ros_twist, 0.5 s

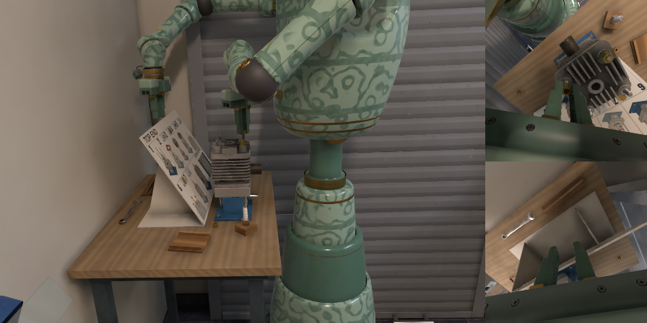R 477 -274 271, 0 0 -100, -58 -82 0, 24. L 237 -63 242, 0 0 -100, 91 42 0, 12. Base. Camera 461 979 485, -20 -93 -31, -97 22 -4

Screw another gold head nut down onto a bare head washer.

right_twist: {linear: {x: 0.000, y: 0.000, z: 0.000}, angular: {x: 0.00, y: 0.00, z: 0.00}}
right_gripper: {position: 0.024}
left_twist: {linear: {x: 0.000, y: -0.002, z: -0.021}, angular: {x: 0.00, y: 0.00, z: 0.00}}
left_gripper: {position: 0.009}
cmd_vel: {linear: {x: 0.000, y: 0.000}, angular: {z: 0.000}}
